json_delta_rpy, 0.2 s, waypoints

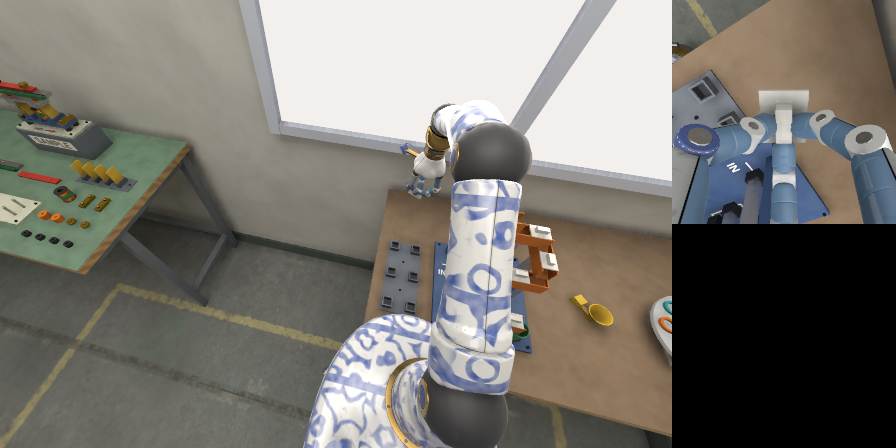R 628 44 175, 1 0 -100, 52 -85 0, 11, tips 0 -14 146, 12 7 146, -11 6 146. Base. Camera 10 168 815, 55 13 -82, 24 -97 0

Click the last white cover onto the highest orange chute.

{"arm": {"position": {"x": -8.6, "y": -10.7, "z": 50.2}, "rotation": {"roll": -0.1, "pitch": 0.5, "yaw": 2.3}, "grip": 0.00, "thumb": {"thumb_x": 0.0, "thumb_y": 5.4, "thumb_z": -2.4}, "index": {"index_x": -6.7, "index_y": -5.6, "index_z": -4.0}, "middle": {"middle_x": 4.9, "middle_y": -2.5, "middle_z": -2.3}}, "base": {"forward": 0.0, "left": 0.2, "turn_left": 0.0}}
